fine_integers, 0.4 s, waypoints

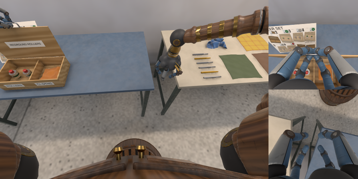R 603 -254 149, 0 0 -100, 51 86 0, 55, tips 0 -37 179, 37 0 179, 0 37 179, -37 0 179. L 914 756 367, 64 1 -77, 56 -70 45, 4, tips 0 11 177, 11 0 177, -1 -13 178, -12 -1 178. Base. Camera 107 -2 793, 51 -4 -86, -7 -100 0
60343,-25429,14862,-8371,-30279,0,5483,0,-3701,17871,3682,-3,17857,-12,3741,17880,-3744,7,17876,91443,75640,36729,25234,10662,9179,407,0,1086,17696,1100,-29,17691,-62,-1281,17790,-1204,-130,17816,0,0,0

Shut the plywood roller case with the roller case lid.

60312,-25458,14873,-8373,-30279,-26,5454,0,-3710,17871,3692,-3,17853,-13,3682,17880,-3680,7,17876,86877,75573,36987,24991,10538,9557,55,0,555,17394,96,-24,17090,141,-162,17181,-71,104,17174,14,3,1
